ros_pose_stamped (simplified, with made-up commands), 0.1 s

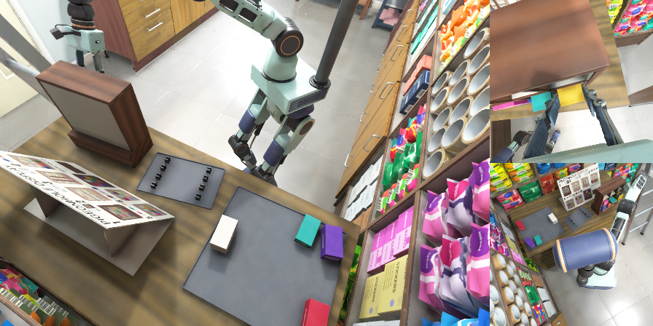R 708 -205 1053, 29 23 -93, 60 -80 -1, 52. Base. Camera 669 684 1656, -35 -46 -82, -85 52 7
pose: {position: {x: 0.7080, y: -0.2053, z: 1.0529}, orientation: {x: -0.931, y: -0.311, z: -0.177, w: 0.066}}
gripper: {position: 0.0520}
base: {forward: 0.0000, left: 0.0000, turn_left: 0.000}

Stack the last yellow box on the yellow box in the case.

pose: {position: {x: 0.7080, y: -0.2053, z: 1.0519}, orientation: {x: -0.931, y: -0.311, z: -0.177, w: 0.066}}
gripper: {position: 0.0622}
base: {forward: 0.0000, left: -0.0001, turn_left: 0.000}
